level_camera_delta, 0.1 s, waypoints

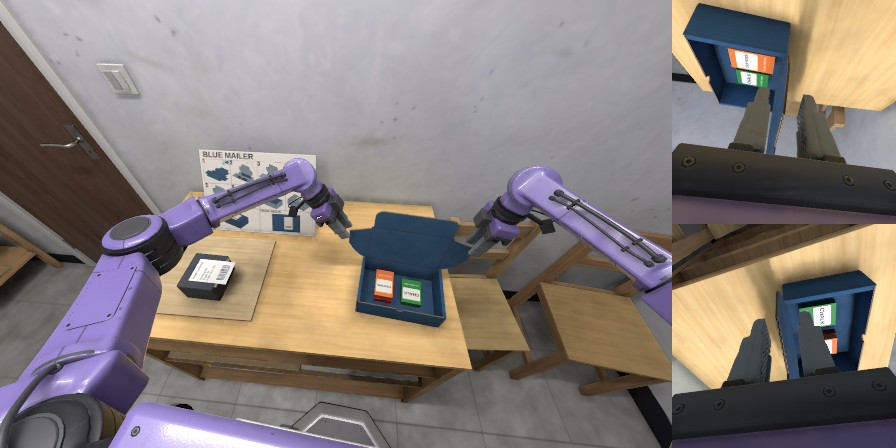R 368 522 390, -14 99 2, -19 0 -98, 30. L 27 537 461, 55 83 -11, 19 0 98, 30. Base. Head 9 48. Camera 733, 0 74 67, 100 0 0

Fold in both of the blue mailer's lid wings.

R501518504500500500500 L510514500500499501500 B500500500 E501498
